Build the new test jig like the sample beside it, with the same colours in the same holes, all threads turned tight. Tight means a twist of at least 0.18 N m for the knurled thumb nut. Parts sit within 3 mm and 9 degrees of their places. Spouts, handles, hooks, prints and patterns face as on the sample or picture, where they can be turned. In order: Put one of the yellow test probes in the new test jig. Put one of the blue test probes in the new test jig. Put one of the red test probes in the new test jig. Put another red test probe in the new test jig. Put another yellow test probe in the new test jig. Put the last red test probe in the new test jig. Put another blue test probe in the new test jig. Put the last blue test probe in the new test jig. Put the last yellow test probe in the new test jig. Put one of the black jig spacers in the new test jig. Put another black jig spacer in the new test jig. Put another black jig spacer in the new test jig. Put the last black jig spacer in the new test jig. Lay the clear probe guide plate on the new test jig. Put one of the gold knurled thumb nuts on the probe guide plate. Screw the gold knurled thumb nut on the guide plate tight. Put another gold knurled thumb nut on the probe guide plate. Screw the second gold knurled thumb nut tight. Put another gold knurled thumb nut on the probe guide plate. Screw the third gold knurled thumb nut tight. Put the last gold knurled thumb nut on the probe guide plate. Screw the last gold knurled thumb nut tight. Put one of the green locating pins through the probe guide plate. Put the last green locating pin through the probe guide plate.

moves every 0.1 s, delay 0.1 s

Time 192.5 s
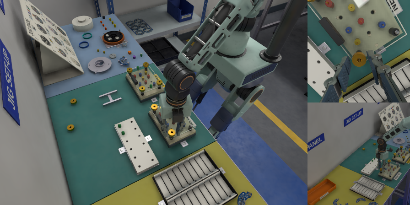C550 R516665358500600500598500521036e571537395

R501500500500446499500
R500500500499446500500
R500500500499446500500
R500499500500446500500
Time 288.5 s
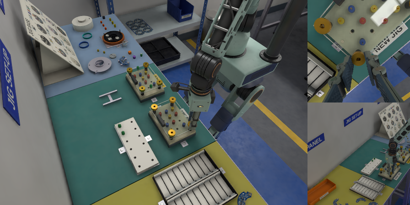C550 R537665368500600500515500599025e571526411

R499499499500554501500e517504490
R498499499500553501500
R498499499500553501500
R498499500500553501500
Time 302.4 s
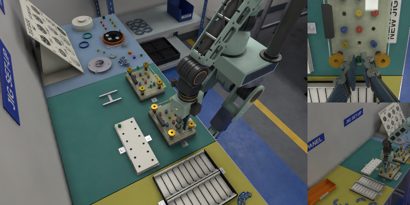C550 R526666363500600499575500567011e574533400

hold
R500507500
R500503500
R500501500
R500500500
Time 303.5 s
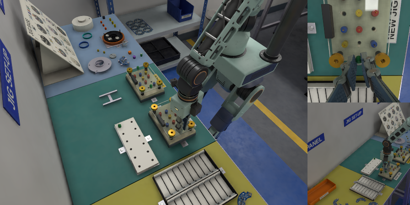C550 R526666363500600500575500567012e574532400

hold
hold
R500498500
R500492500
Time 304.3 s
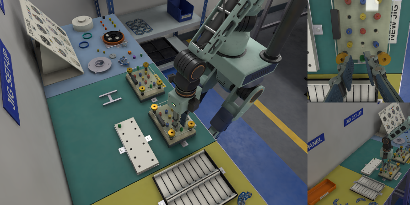C550 R522660364500600500574500567025e576531402

R451497510
R447501510
R446501511
R447500511
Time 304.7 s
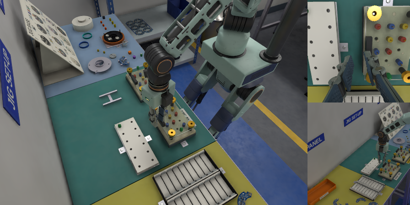C550 R501659368500600500575500567025e565535400

R448500510
R447501510
R448502510
R454510510
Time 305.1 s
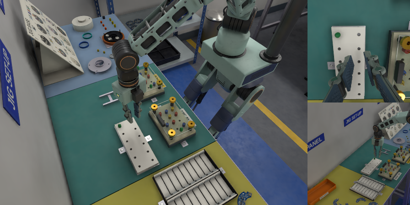C550 R478659373501600500574500567025e550543398

R463520508
R478525504
R493524501
R500515500
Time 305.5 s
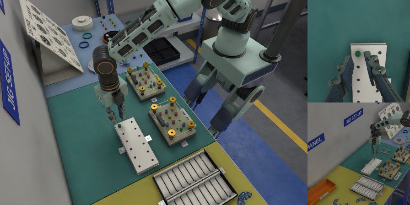C550 R464667375501600500574499567025e537553397

R501505500
hold
hold
hold
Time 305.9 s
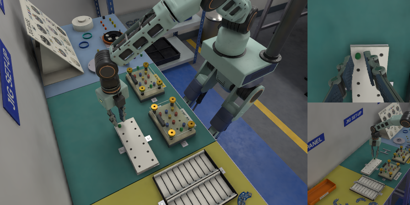C550 R464670375500600500574500567025e537554397

R500507498
R500513497
R500516498
R499513499
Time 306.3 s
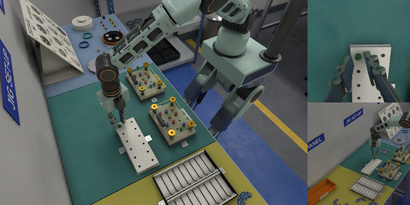C550 R465673375500600500574500567025e536556396

R500508500
hold
hold
R500499500500500500475
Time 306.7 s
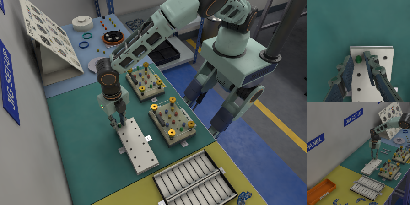C550 R465676374500600500574500567025e535558395

hold
hold
hold
hold
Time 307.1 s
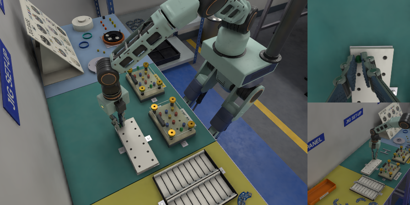C550 R465676374500600500574500567012e535558395

hold
hold
hold
R500494500
R500486500
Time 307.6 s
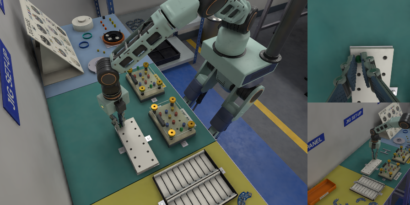C550 R465676374500600500574500567011e535558395

R500474500
R501466501
R508461503
R517464507
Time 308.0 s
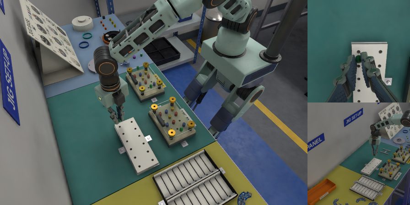C550 R465664375500600500574500567011e538552397

R530478512
R540493517e530473509
R545499519
R546500519
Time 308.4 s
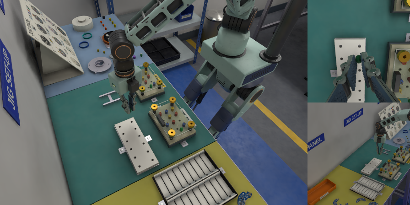C550 R479656381499600499574501567011e549540402

R546500520
R546500520
R546500519
R542501518
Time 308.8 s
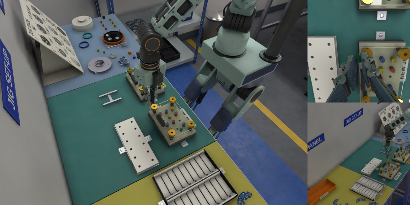C550 R499656389499600499575501567011e561530410

R531505513
R518508507
R507507502
R502504501
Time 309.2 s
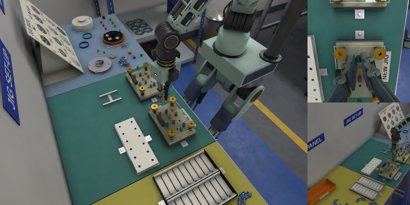C550 R510658394500600500575500567011e567525416

hold
hold
hold
R499506500
R498513501
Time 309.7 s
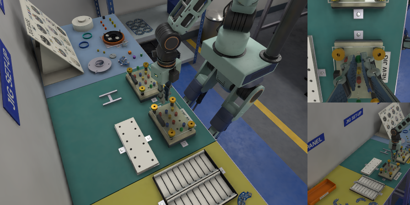C550 R511659394500600500575500567011e567525416

R499517501
R500516500
R500515500
R500514500
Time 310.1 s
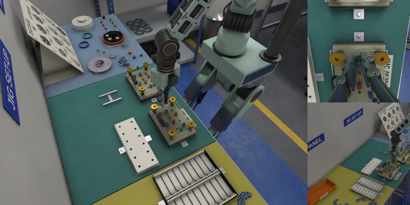C550 R510665395500600500575500567011e563528412

R500512500
hold
hold
R500507500
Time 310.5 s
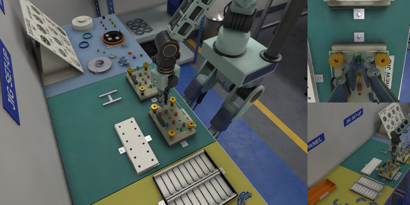C550 R510666395500600500575500567011e563528411

R500503500
R500501500
R500499500
hold
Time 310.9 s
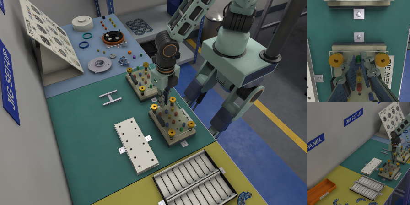C550 R510666395500600500575500567011e563528412

hold
R500500500
R500500500500500500510
R500501500500500500505
hold
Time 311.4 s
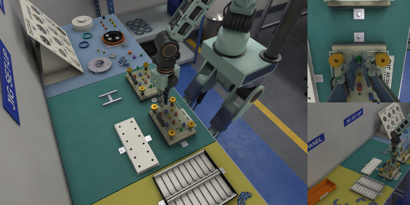C550 R510666395500600500575500567018e563528412

hold
R500498500
R500492500
R500484500
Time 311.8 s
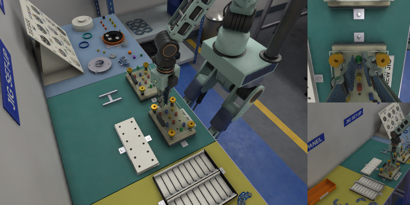C550 R510665395500600500575500567017e563528412

R500473500
R501465498500500500540
R507463487500499500540
R513467475501498500540
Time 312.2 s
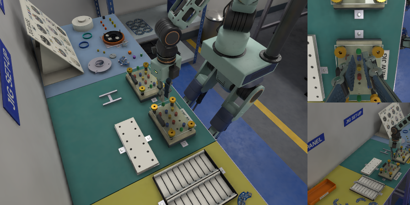C550 R511653394500600499574501567019e568523418

R518475465501498500540
R521481460500498500540
R522484460500497500540
R521485462500497500537e512502492
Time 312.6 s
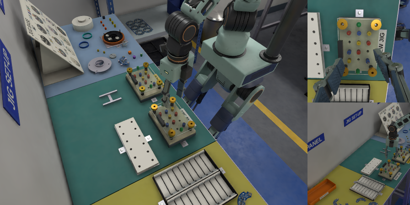C550 R519642379500600500572500569070e576521422

R517488469
R512492479500499499500
R505497490
R501500496499499500500
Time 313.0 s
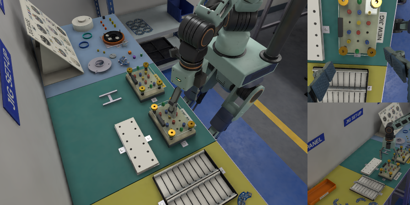C550 R525637367500600501570500571100e580522419

hold
hold
hold
hold
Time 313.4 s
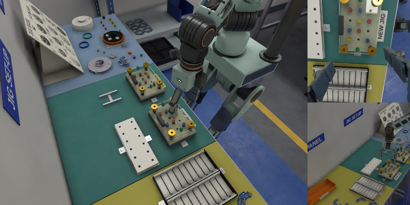C550 R525638367500600500570500571100e580522419

hold
hold
hold
hold
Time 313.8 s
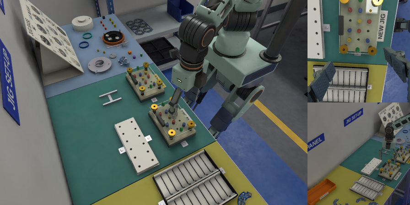C550 R525638367500600500570500571100e580522419

hold
hold
hold
hold
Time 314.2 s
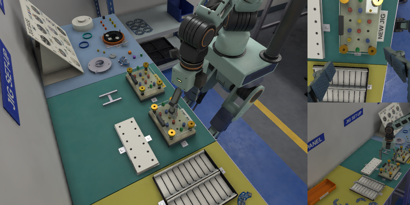C550 R525638367500600500570500571100e580522419

done
